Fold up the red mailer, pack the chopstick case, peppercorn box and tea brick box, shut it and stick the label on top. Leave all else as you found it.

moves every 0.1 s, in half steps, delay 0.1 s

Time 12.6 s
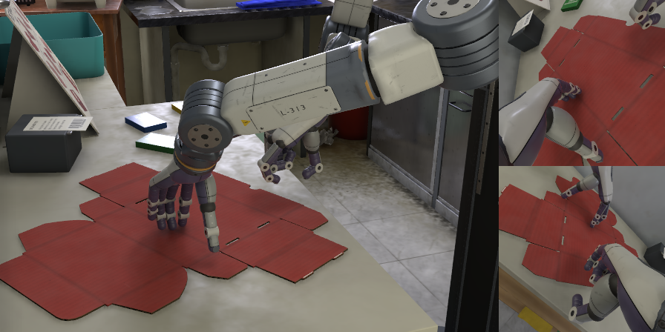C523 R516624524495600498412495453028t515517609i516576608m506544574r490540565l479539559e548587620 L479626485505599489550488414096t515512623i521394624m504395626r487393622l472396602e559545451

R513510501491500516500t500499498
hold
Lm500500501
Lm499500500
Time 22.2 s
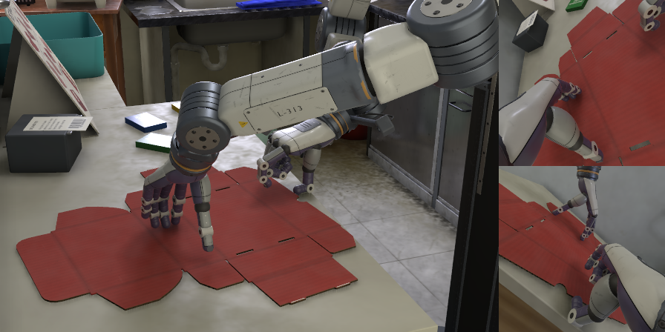C523 R511628525462590479421457456032t516514608i516578607m506544574r490540566l478539560e546584629 L476626487504600491552491415096t515512623i521394624m504396625r487393622l472396602e557546453

R497470499479500536500 Lm500493500
R495460498483500534500
R490450497483500530500t500502499
R483438494486500525500
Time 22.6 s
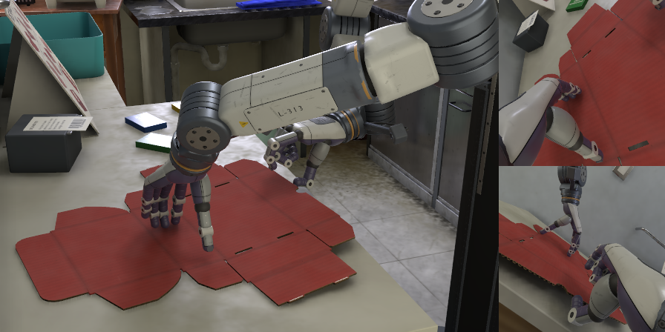C523 R512622525443576468434434463031t516515607i516578607m506544574r490540566l478539560e549584631 L476626487503600491552491415096t515512623i521394624m504394626r487393622l472396602e557546453

R475428490488500519500
R464420483491502516500t500502500
R456416478494502513500e472498489
R443414472493500511500t500501500 Lm500493500
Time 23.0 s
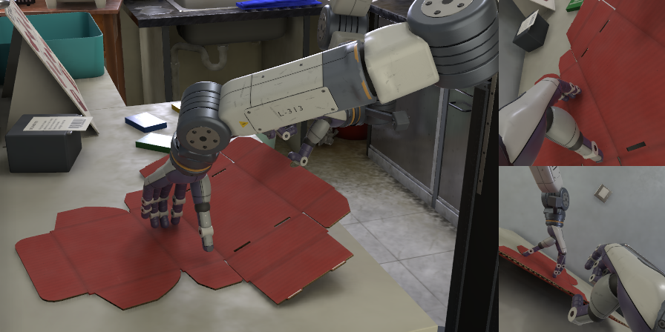C523 R509607524433564462444423468030t516516607i516578607m506544574r490540566l478539560e547583632 L476626486503600491553491415096t515512623i521394624m504393626r487393622l472396602e557546453

R435420469495500508500
R432434467496500508500t501500500
R435448469496500508500t501499500 Lm501494499
R440460471496500506500t501498501
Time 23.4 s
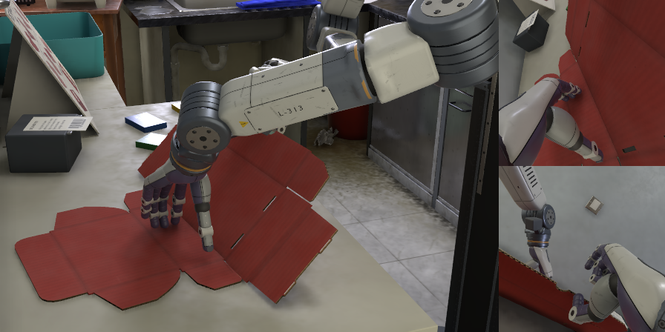C523 R499591518430559460449419471028t515518606i516578607m506544574r490540566l478539560e541583628 L476626486503600491553491415096t515512623i521394624m503393625r487393622l472396602e557546453

R450474476t501497501
R493506498505500490500e495500498
R539538524512500476500t502496501 Lm501495501
R565560538517500470500
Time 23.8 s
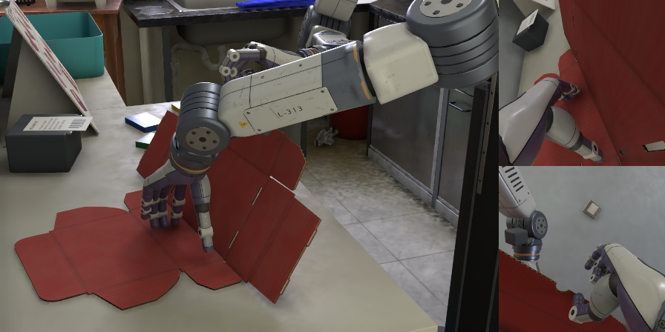C523 R493585514429559460449419471028t515518607i516578607m506544574r490540566l478539560e537583624 L476626486504600491553491415096t515512623i521394624m504393624r487393622l472396602e557546453

R567570537516500473500t502497501
R559580533514500474500t499500500e538498528
R549588529512500476500e527496522 Lm501495502
R536594523512502476500e522498513
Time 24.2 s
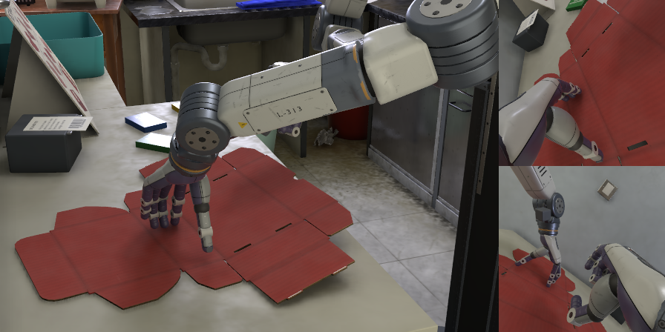C523 R505596521440573466437432464032t517514608i516578607m506544574r490540566l478539560e545584631 L476626486504600491552491415096t515512623i521394624m504393624r487393622l472396602e557546453

R525600514514500475500e517502505
R508600505514500474500e506504493 Lm500495501
R490592497511500479500e496506484
R468548484501500497500e489504481
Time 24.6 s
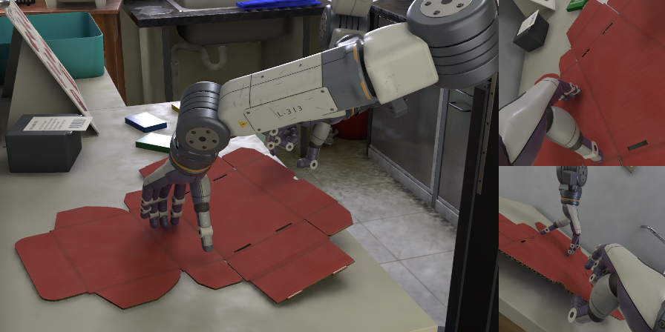C523 R513618526455586475425449458031t516515607i516578607m506544574r490540566l478539560e548584632 L476626486503600491553491415096t515512623i521394624m504393626r487393622l472396602e557546453

R455506476491500516500e485504482 Lm500496500
R463488482491500516500
R482494492
R495498498498500501500
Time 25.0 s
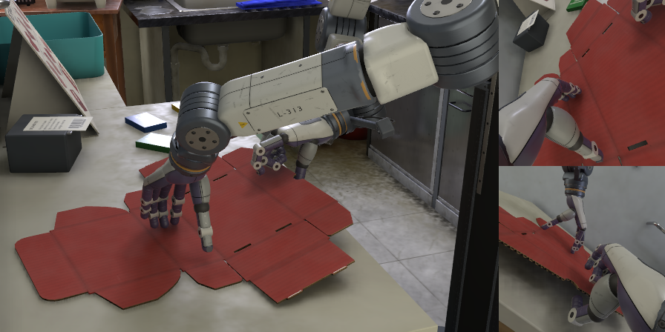C523 R507623523452584473427445459031t516515607i516578607m506544574r490540566l478539560e546584629 L476626486503600491552491415096t515512623i521394624m504393625r487393622l472396602e557546453

hold
hold
L508484499
L517448500m500496501
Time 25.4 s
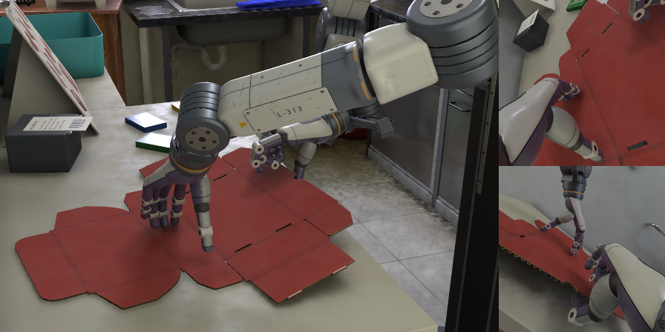C523 R507622522451583472428444460031t516515607i516578607m506544574r490540566l478539560e546584629 L476626486503600491552491415096t515512623i521394624m504393625r487393622l472396602e557546453

L534430505493502494500m501500500
L566440510m500504500
L589462516e554470437
L601476518e561474439
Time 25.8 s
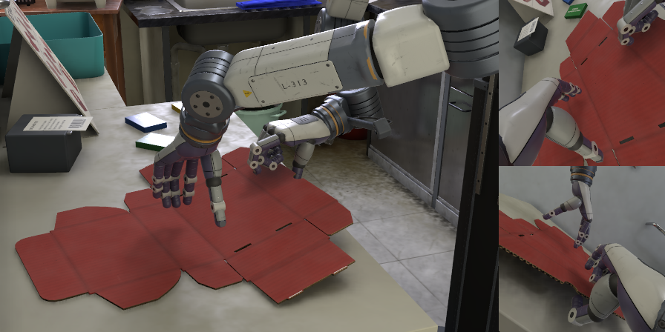C523 R506623522451583472428444460031t516515607i516578607m506544574r490540566l478539560e546585629 L483616487507599488551486415096t515512623i521394624m504391626r487393622l472396602e562539444

L601484520e562480447
L597488520e561488456
L575502517e545498473
L549522512e526510490
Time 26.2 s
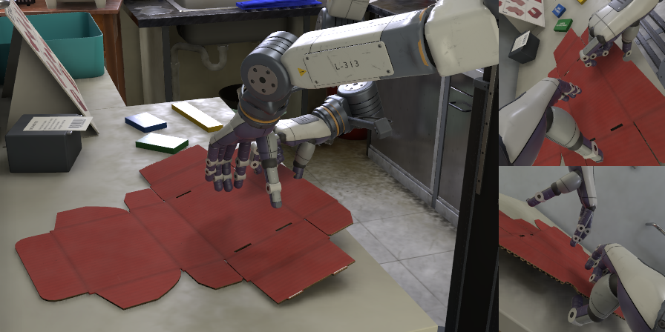C523 R506623522451583472428444460031t516515607i516578607m506544574r490540566l478539560e546584629 L503611491507599487551486415096t515512623i521394624m504393626r487393622l472396602e574535433

L523538504e511516502
L510548503e503520508
L503550501
L503548503
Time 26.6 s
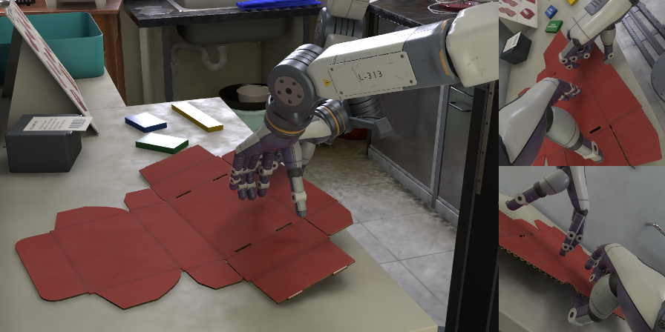C523 R506623522451583472428444460031t516515607i516578607m506544574r490540566l478539560e546584629 L510618493507599488551486415096t515512623i521394624m504393626r487393622l472396602e578538432

L503548501
R497498499t500501499 L504550500m499500500
R492486496498500505500t500502498 L506540498
R485474493495500510500t500503498 L506526498
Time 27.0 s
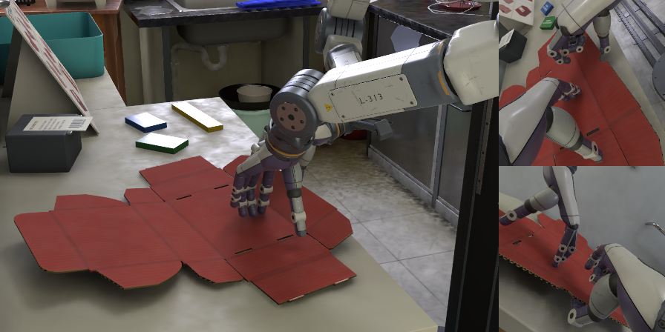C523 R506623522451583473428444460033t516513609i516578607m506544574r490540566l478539560e546585628 L510625494506599489551487415096t515512623i521394624m505394625r487393622l472396602e578542434

R480470492494500513500t500503498 Lm499497501
R482476492495500508500t500504498
R501504504502500495500
R525532516510500481500t499503498 Lm500497502
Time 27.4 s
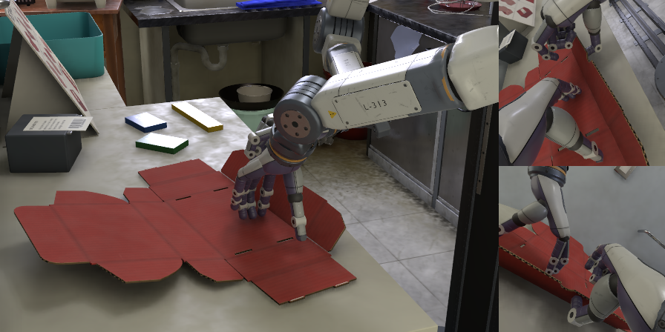C523 R504618521445578469432437462031t516515608i516578607m506544574r490540566l478539560e545584628 L510626494504599490551490415096t515512623i521394624m504395624r487393622l472396602e579543434

R545530530514500474500
R548506538514502474500 L505514496
R524470540511502479500e500486534 L504484494m499496502
R495442538509500484500t500498500e478480534 L504446494
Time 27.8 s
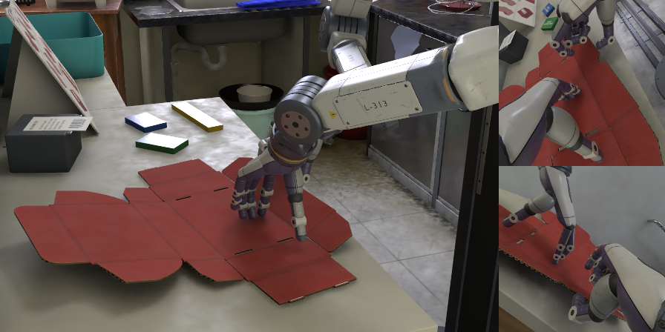C523 R511622526456587476424450458028t516518606i516578607m506544574r490540566l478539560e549584632 L510626494504599491552490415096t515512623i521394624m504395625r487393622l472396602e579543434

R475422537508500486500t500498501e465478532 L500412496m500499501
R476424534508500486500t500498501 L500408496m501502500
R487450522 L503440497m501502499
R495480508 L502476499
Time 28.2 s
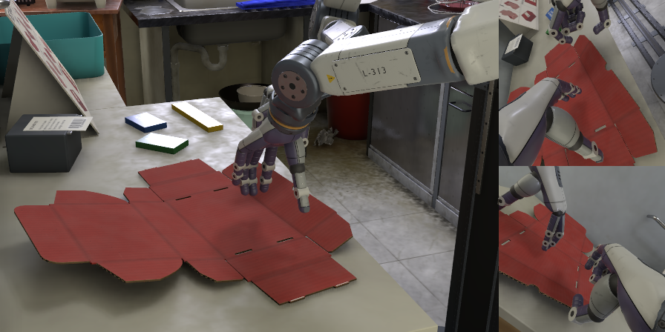C523 R509609534466592481419461456030t516516607i516578607m506544574r490540566l478539560e543580638 L510612493507599488551486415096t515512623i521394624m503391626r487393622l472396602e580535430

Lm500501499
hold
hold
hold
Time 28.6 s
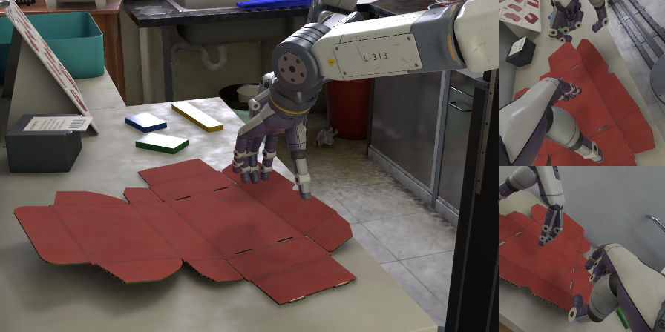C523 R508606535467593482419462455030t515516607i516578607m506544574r490540566l478539560e542579639 L511609493507599488551486415096t515512623i521394624m504394625r487393622l472396602e580534430

hold
hold
hold
Lt505497501i500497499m500499500
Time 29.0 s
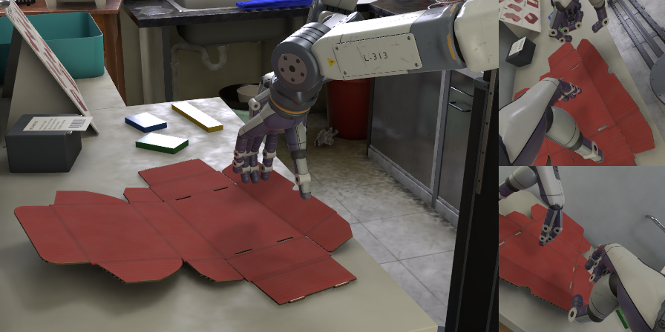C523 R508606535467593482419462455030t515516607i516578607m506544574r490540566l478539560e542579639 L511609493507599488551486415096t515512623i521394624m504394625r487393622l472396602e580534430

L501500502t533476502i501487494m500492499r500497499
Lt557446489i503478488m500475493r499488496l498496497
Lt554420469i505468477m500465486r497475488l494493495
Lt517411453i505474479m500465481r496472484l491487489
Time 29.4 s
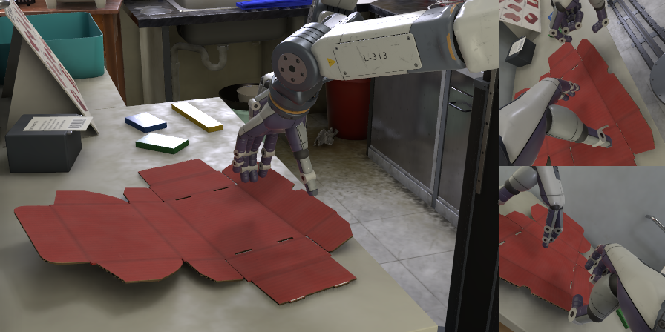C523 R508606535467593482419462455030t515516607i516578607m506544574r490540566l478539560e542579639 L511609493507599488551486415093t548492625i522383619m504384624r487389620l472395602e579534430

Lt487433461i503484485m500481487r497480486l490484486
Li501495495m500491492r498489491l493489489
Lt487487492i500497496m500495495r499494493l496494493
Lt492495498r499494493l499497496
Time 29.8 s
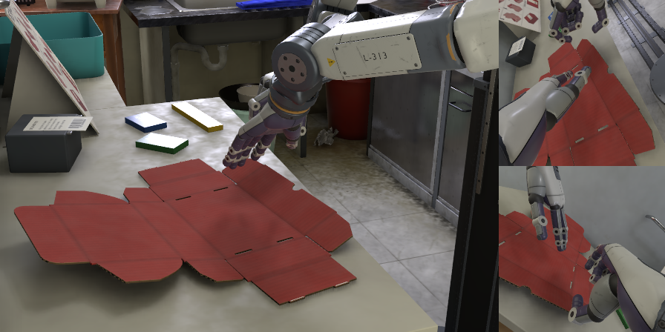C523 R508606535467593482419462455030t515516607i516578607m506544574r490540566l478539560e542579639 L511609493507599488551486415032t563402577i526359600m504351606r483361604l462382591e579534430

R479492501503500497500t500494509i499509514 L507508502503490503500i500497496r499496495l499495494
R441476503505500490500t500490515i499509516 L522522507505470507500i500499499
R407462502507500485500t501490514e423482488 L536536510508456510500l499496495
R398458502509500484500t499495507i500503504e413476485 L539538513509450512500t500499499
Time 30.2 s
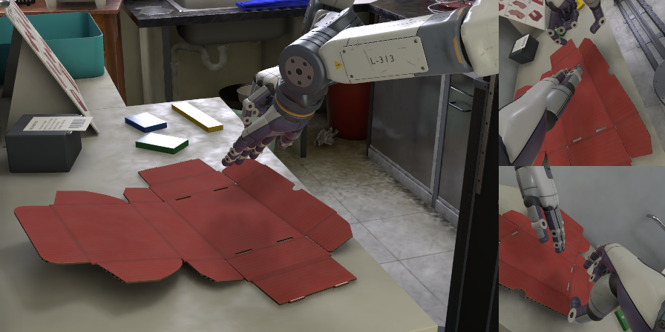C523 R506606535468593483418464455036t516513612i515584616m506544574r490540566l478539560e539579638 L512610493507599489555487418031t556397575i527356596m504347602r482355598l461380589e583536429

R397460498509500484500e415474478 L539538513509450512500
R397464493509500484500 L540536515509450512500
R399470482510500481500t500498501 L539538513509450512500t501500500
R399480469510500481500 L536538512509452512500
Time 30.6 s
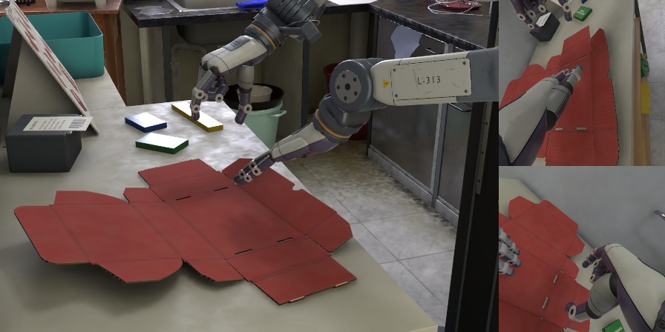C523 R486598535479597488415476453046t515506623i515589624m506544574r490540566l478539560e522574633 L519618496502600496580496441030t556396574i527356597m504347602r482355597l461379588e596545430

R399486457509500479500 L531540510508458510500
R399490452510500481500 L524542506505470509500t497499500
R399490452510500481500e433466418 L512546504502484506500t496499500
R400492454510500481500 L505548502t497499500
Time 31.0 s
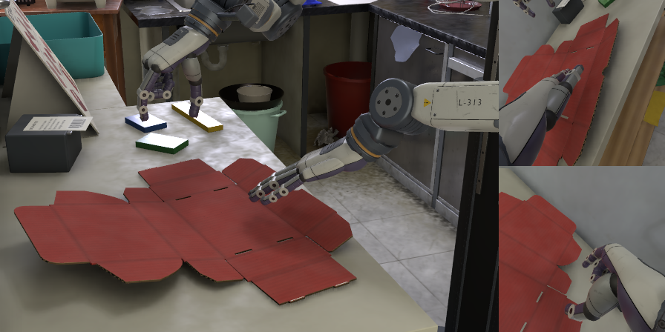C523 R466594529492600496413491452048t515504624i515589624m506544574r490540566l478539560e509570619 L526625499495600502595505468030t558397574i526356597m504347602r482355597l461379588e610557436

R400492454510500481500 L500548500
R402494453510500481500 L500548500t501500500
R408504453509500484500 L500538500
R415518455508500486500 L502520499m501501501
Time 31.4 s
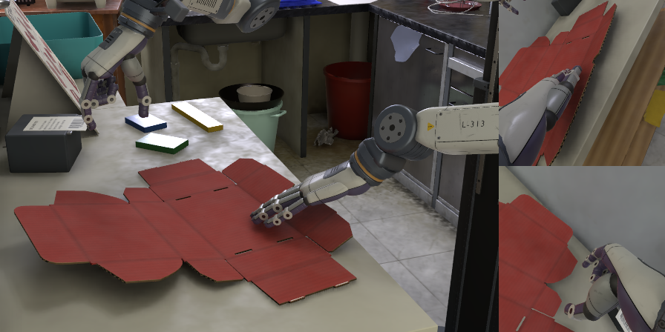C523 R444592518508600504413509452048t515504624i515589624m506544574r490540566l478539560e497561601 L527636499493600502596507472030t554396574i526356597m504346601r482355597l461379588e612562439

R427544459505500492500 Li500501501
R439570463 L502510499i500501501
R461570474 Lt501500500m501504505r500501502
R482540487 Lr500502502
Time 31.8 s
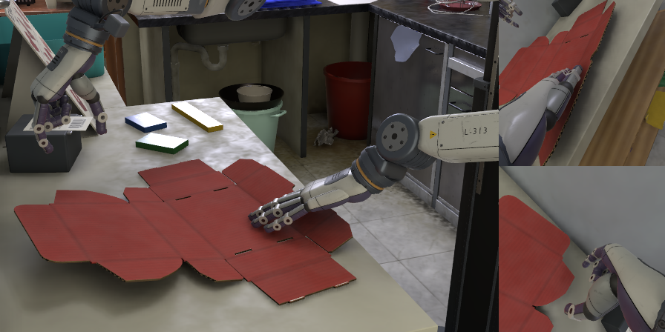C523 R430600509516598509414518452048t515504624i515589624m506544574r490540566l478539560e493552583 L526638499491600502596510472032t556396574i527355596m504343597r482354596l461379588e613563440

R495514498 Li500502501m501505506
Li500501501
Li500502502m501506507r501502503
R498502501500500500500 Lt499500500m501506507
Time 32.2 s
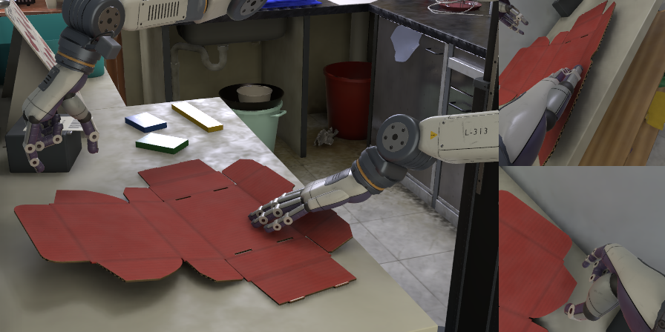C523 R428604508515598508414517452048t515504624i515589624m506544574r490540566l478539560e494552580 L526638499490600503596510472032t556396574i527356595m504343598r482354596l461379588e613563441

Lm501506508r501503503l500501500
R497512499 Lm501506508r500502502
R497534497 Li500502502m501508509
R496554495 Lm501509510r500502503l499496495
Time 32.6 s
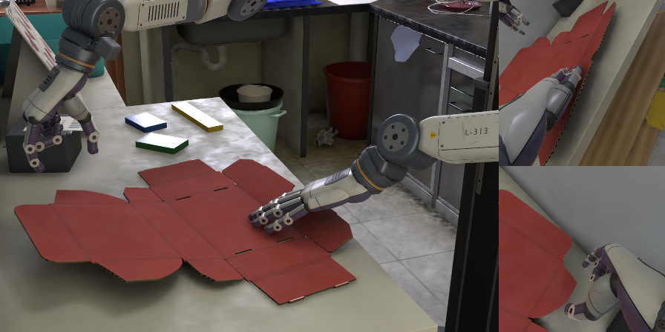C523 R427605508515599508414517452048t515504624i515589624m506544574r490540566l478539560e494552579 L526638499490599503596510473032t555396574i527356596m504344598r483355597l461380589e613563441

R496560495 Li500502502
R497554497500498500500 Li500502503l499496495
R504546500 Li500502503m502509510r500502502
R513534506 Lr501503503
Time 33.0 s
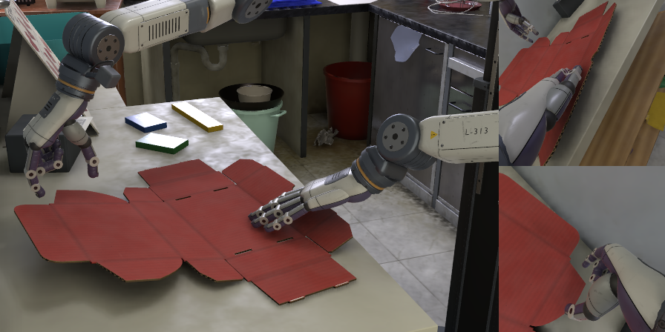C523 R427616507515598509414518452048t515504624i515589624m506544574r490540566l478539560e496552575 L526637500490599503596511472031t555396574i527357597m504345599r482355598l461379588e614563441

R525524514 Li501501501m502509510
R528494517 Lm501510510r500502501
R530456517 Lr500501501
R532424518e493512560 Li500501501m501510510
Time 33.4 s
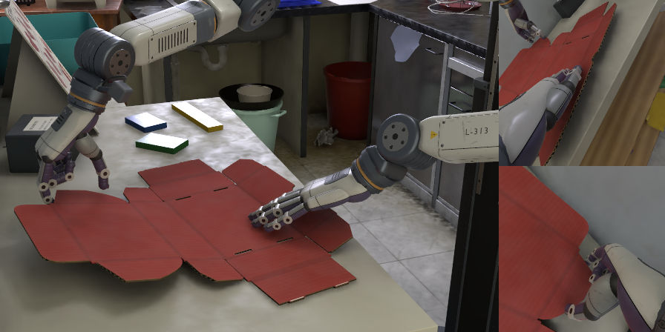C523 R431620509515598509414517451048t515504624i515590624m506544574r490540566l478539560e498557580 L526637500490599503596511473030t555396574i527357598m504345600r483356598l461380588e614563441

R543414523 Lm501510511r500502502
R554416529 Lm501511511r500501501
R564420536500500500500i501498501 Li500501500
R575430541497500503500i501497501 Li499500500m501511511r500501501
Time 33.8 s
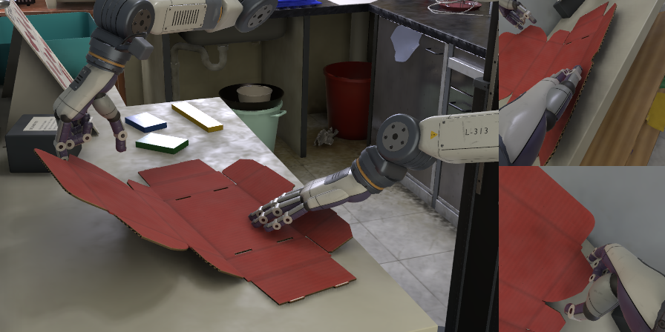C523 R439604514514599508414516451049t515504624i514591624m506544574r490540566l478539560e497560592 L526637500490599503596511473030t555396574i527357598m504345600r483356598l461380588e614563441

R585442545493500511500 Lm501511511
R593460549490500519500i501496501 Li500499500m501511512
R597478554485500529500
R597496554480500537500i500495500e568534614 Lm501512512
